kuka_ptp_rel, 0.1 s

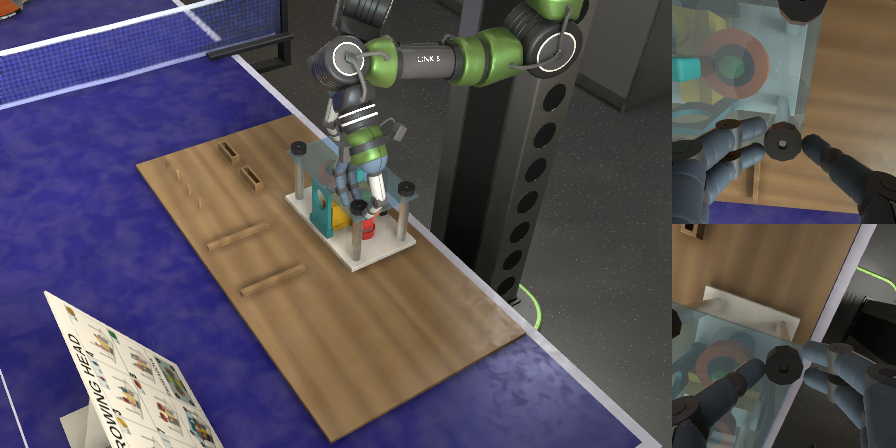R joints -49 -18 114 -17 -60 -153, 315 5 145, -1 -1 -100, -90 -43 1, 29, tips 0 -24 145, 12 22 146, -12 23 146. L joints -15 -6 103 -40 -105 -82, 413 203 146, 1 0 -100, -2 100 0, 28, tips 0 23 145, 12 -22 147, -12 -22 147. Torso joints 759. Base. Camera 948 938 901, -42 -62 -66, -84 54 2

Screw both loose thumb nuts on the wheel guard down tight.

R: PTP_REL {A1 -1.44, A2 0.28, A3 -0.24, A4 -4.67, A5 -1.48, A6 7.38}
R: GRIP(22.6)
R: SET_thumb({thumb_x 0.0, thumb_y 1.4, thumb_z -0.4})
L: PTP_REL {A1 -0.28, A2 -0.97, A3 1.02, A4 -0.61, A5 3.02, A6 -3.73}
L: GRIP(23.1)
L: SET_thumb({thumb_x 0.0, thumb_y -2.6, thumb_z -2.0})
L: SET_index({index_x 0.0, index_y 2.1, index_z -1.1})
L: SET_middle({middle_x 0.0, middle_y 1.8, middle_z -1.1})
